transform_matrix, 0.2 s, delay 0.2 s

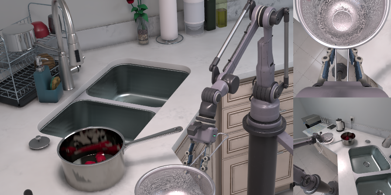R 427 285 91, 40 31 -86, 61 -80 0, 37. Camera 906 1408 1039, -26 -84 -49, -94 33 -8
matrix: 0.686 0.606 0.402 0.427 0.520 -0.796 0.310 0.285 0.508 -0.003 -0.861 0.091; gripper: 0.037

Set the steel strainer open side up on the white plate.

matrix: 0.688 0.606 0.400 0.426 0.521 -0.796 0.308 0.284 0.505 -0.003 -0.863 0.093; gripper: 0.027
